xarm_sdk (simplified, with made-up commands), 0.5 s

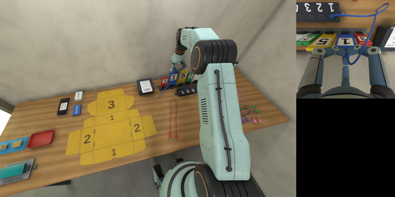R 619 -154 951, 0 0 -100, 51 86 0, 6, tips 0 -8 132, 11 6 132, -11 6 132. Base. Camera 43 192 1509, 56 -14 -82, -24 -97 0
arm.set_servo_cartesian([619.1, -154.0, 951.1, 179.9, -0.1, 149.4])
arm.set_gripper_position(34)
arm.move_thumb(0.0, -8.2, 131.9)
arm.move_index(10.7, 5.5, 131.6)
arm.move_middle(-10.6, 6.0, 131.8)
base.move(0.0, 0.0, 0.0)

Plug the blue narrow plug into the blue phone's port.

arm.set_servo_cartesian([619.1, -153.8, 935.5, 179.9, -0.1, 149.3])
arm.set_gripper_position(82)
arm.move_thumb(0.0, 10.7, 115.2)
arm.move_index(-14.8, -8.8, 105.9)
arm.move_middle(15.1, -8.5, 106.1)
